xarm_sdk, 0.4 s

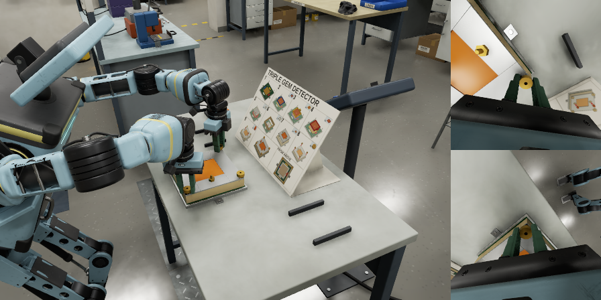R 507 -141 64, 0 0 -100, -98 20 0, 23. L 629 80 63, 0 0 -100, 56 83 0, 25. Base. Camera 554 -1004 749, 7 84 -54, 99 -12 -5
right.set_servo_cartesian([507.1, -141.3, 63.6, -180.0, -0.1, -101.4])
right.set_gripper_position(179)
left.set_servo_cartesian([628.8, 79.6, 63.1, -179.8, 0.0, 146.1])
left.set_gripper_position(191)
base.move(0.0, 0.0, 0.0)

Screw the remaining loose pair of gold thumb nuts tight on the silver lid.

right.set_servo_cartesian([507.7, -140.0, 65.2, -179.9, 0.0, -101.1])
right.set_gripper_position(256)
left.set_servo_cartesian([628.8, 79.6, 65.1, -179.8, 0.1, 146.1])
left.set_gripper_position(307)
